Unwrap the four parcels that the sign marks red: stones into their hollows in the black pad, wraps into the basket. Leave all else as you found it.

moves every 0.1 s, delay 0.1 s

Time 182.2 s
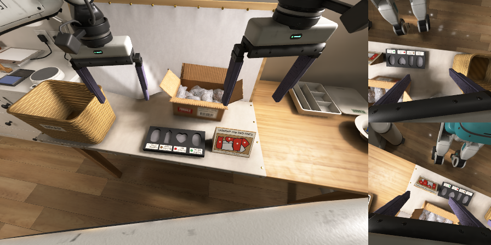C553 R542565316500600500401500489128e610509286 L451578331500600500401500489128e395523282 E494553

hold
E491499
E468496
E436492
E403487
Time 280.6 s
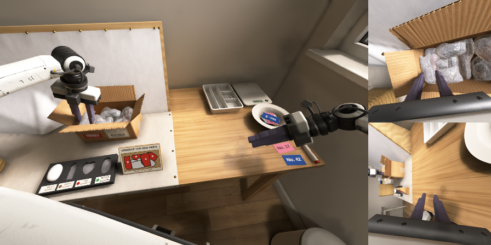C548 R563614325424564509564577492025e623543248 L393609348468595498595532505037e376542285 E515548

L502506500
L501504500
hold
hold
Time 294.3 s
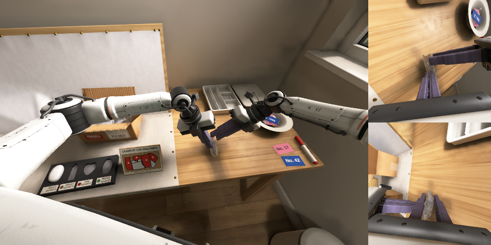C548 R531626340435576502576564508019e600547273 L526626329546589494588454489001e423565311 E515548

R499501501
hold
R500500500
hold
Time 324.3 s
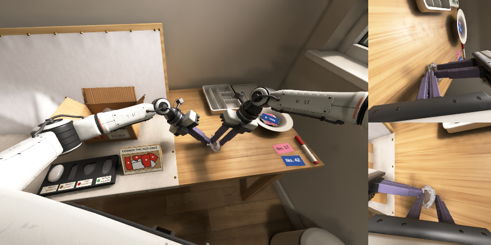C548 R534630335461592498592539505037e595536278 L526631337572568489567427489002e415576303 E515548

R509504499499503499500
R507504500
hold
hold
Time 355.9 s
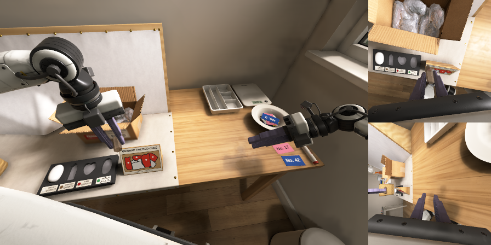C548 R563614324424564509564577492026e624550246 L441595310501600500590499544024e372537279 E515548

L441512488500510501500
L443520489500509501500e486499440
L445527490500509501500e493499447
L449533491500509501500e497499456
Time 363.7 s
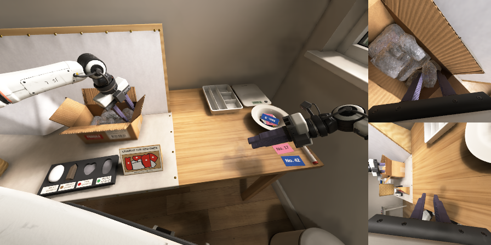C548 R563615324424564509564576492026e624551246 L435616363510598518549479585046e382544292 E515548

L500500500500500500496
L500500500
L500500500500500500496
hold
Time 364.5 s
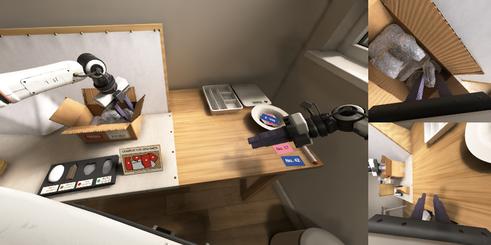C548 R563615324424564509564576492026e624551246 L435616363511598517549480585034e382544292 E515548

L500500500501500500496
hold
L500500500500500500496
hold
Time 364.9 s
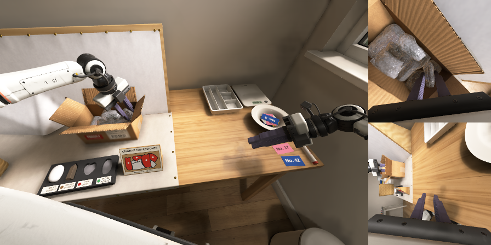C548 R563615324424564509564576492026e624551246 L435616363511598518549479584030e382544292 E515548

L501500501500500500496
hold
L500500500500500500505
hold
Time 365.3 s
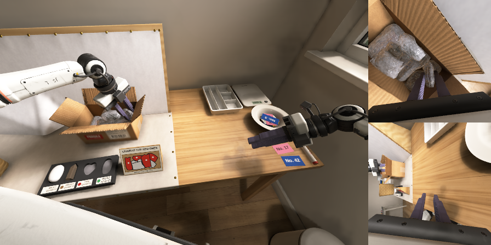C548 R563615324424564509564576492026e624551246 L435616363511598518549479584029e382544292 E515548

hold
hold
L498494499
L496486498
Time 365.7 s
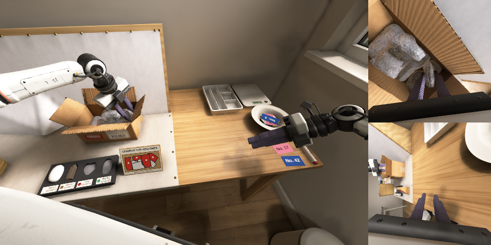C548 R563615324424564509564576492026e624551246 L435616363511598518549479584029e382544292 E515548

L496477498
L498470498
L500462500
L502456501
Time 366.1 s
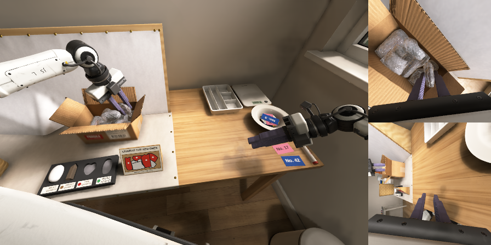C548 R563615324424564509564576492026e624551246 L433605362511598518549479584029e380542290 E515548

Re500500501 L504454501e505485506
L507456500
L518465493499507503500
L532477485497514505500
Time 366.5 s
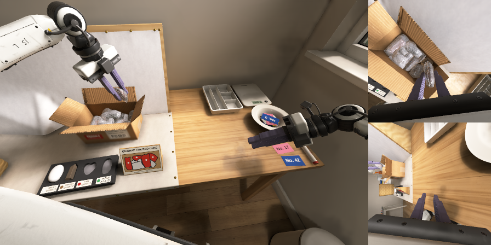C548 R563614324424564509564576492026e624550246 L436585362511598518550479584029e382536293 E515548

L543489479496519507500
L550496475496522508500
L552500473496523508500
L552501473496523507500e537491523
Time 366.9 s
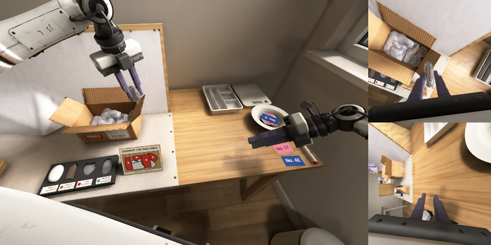C548 R563614324424565509564576492026e624550246 L456580352503599510575491565029e392532302 E515548

L551502474496523507500
L551503475496523507500
L552509477496521507500e547491517
L551516480497519506500e550492514
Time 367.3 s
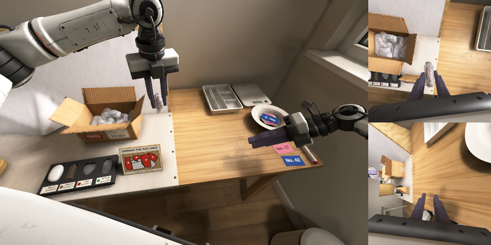C548 R563614324424565509564576492026e624550246 L479582341494600504593504535029e411529312 E515548

L549523484498516505500e549501511
L547529487498513504500e549508508
L547532488498512503500
L547533489498512503500
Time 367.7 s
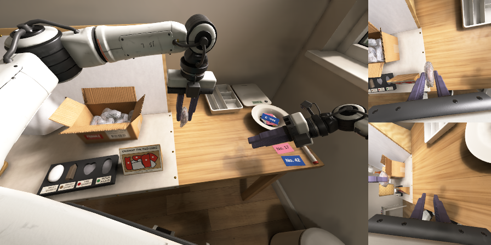C548 R563614324424565509564576492026e624550246 L500593335486599502598513513029e433529317 E515548

L546533489498512503500
L545533489498512503500
L538535491499511503500
L529537493500508502500
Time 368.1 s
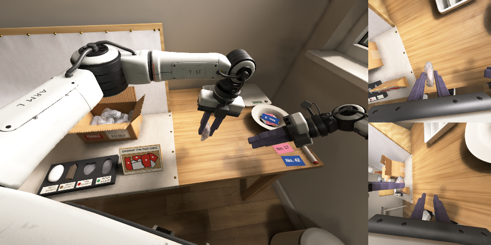C548 R563614324424565509564576492026e624550246 L520608330481598501598519494028e457536316 E515548

L516534497500504501500
L506527499
L501514501
L500504500
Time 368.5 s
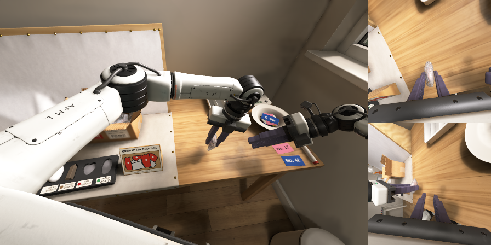C548 R563614324424565509564576492026e624550246 L526621328479598502597521488028e468544312 E515548

hold
hold
L504509500501500503490
L508518499501500506500
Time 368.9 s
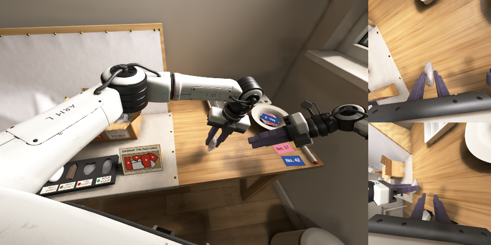C548 R563614324424565509564576492026e624550246 L527622329479598503597521488028e468544312 E515548

L507518499501501505500
L503514500501501502538
L500508500
hold
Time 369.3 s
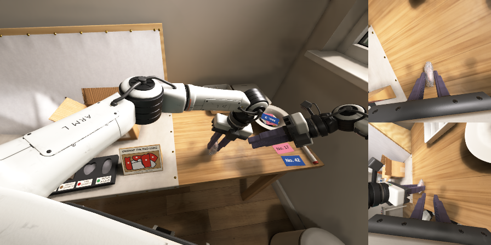C548 R563614324424565509564576492026e624550246 L529629328473596503595527488028e476548308 E515548

L500500500500500500500
hold
hold
hold
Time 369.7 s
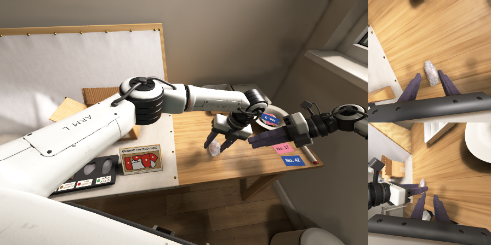C548 R563614324424564509564576492026e624550246 L529629328473596503595527488066e476549308 E515548

hold
L501499500
L503499500
L506498499
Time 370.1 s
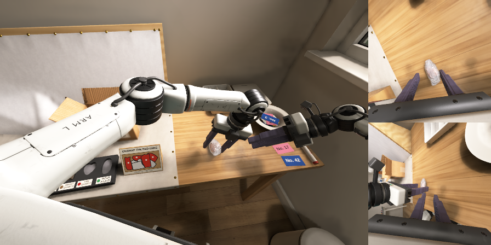C548 R563614324424564509564576492026e624550246 L529629328473596503595527488066e476549308 E515548

L509497498
L511496498
L508493499500500497500
L505489500499500493479
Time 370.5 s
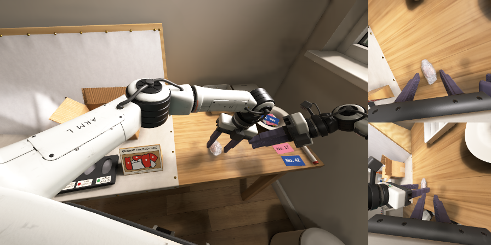C548 R563614324424564509564576492026e624550246 L533628327473596503596527488066e480548306 E515548

L502487501498499489500
L501488500498500487500
L498493501498500485500
L495499501498500484500
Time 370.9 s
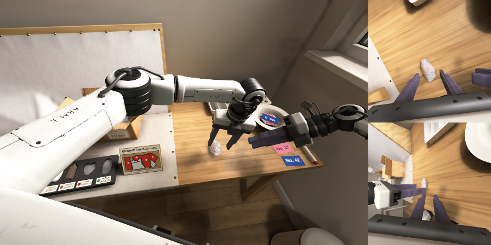C548 R563614324424564509564576492026e624550246 L534623328491600502599510487061e469546311 E515548

L493502501497500483500
L493503500497500483500
L493503500497500485500
L495502501498500488500
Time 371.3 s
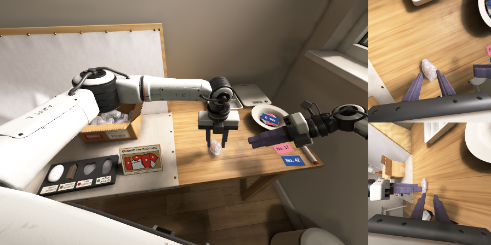C548 R563614324424564509564576492026e624550246 L531623328516599498598484488045e449549316 E515548

L497501501499500494500
hold
hold
L500501500500500500500
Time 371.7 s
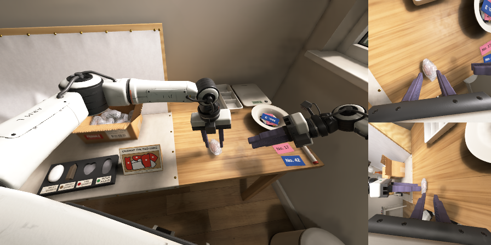C548 R563614324424564509564576492026e624550246 L530624328524597497596476488045e440551317 E515548

hold
R499500500500500500504
R493503501500498499500 L500504500
R486506502500497498500 L500509500
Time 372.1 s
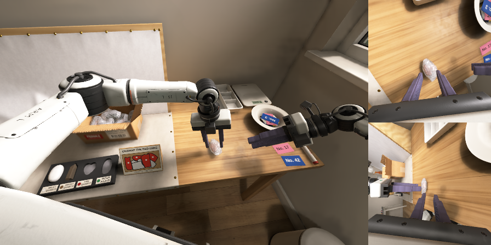C548 R562615324424565509564576492026e624550246 L530624328524597497596476488045e440551317 E515548

R480509503499496497500 L500513500
R477510502499495497500 L499514500
R476510502500495497500 L496511501
R477510502500495496500 L492507502
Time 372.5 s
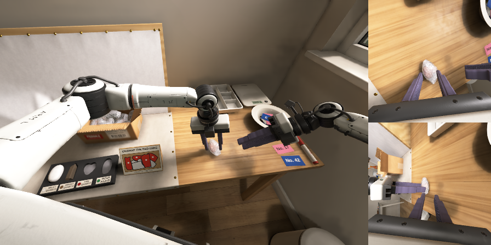C548 R553618325426568503568574496030e620551252 L530629328524597497596475488046e440554316 E515548

R479509502500495497500 L490503502500500500497
R483507503500496498500 L490501502
R491504501 L489500503
L489500503
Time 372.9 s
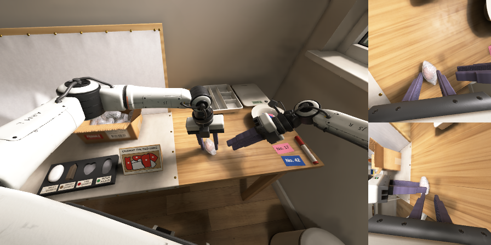C548 R545622326429571498571571501030e615552258 L526630329525597497596475488046e437555316 E515548

L491500502
L493500502
L496500501
hold
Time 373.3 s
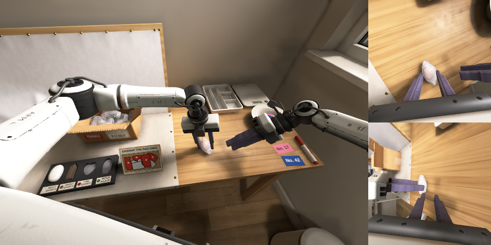C548 R545622326429571499571571501030e615552258 L522630330525597497596475488043e433554316 E515548

hold
R497501498500505501500 L500499500500500500513
R494501495501510502500 L500497500
R493501492502514504500 L499492500500500501500
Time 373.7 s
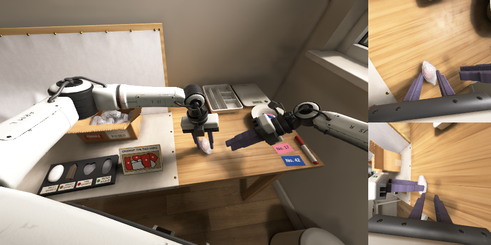C548 R544622325429570502570571497030e616552257 L522630330525597497596475488043e432554316 E515548

R492500491502516505500 L499487500500500502500
R492500491501517505500 L498485500500500505500
R492500492501517505500 L496486500501500506500
R492501491501517506500 L497491500501500504500
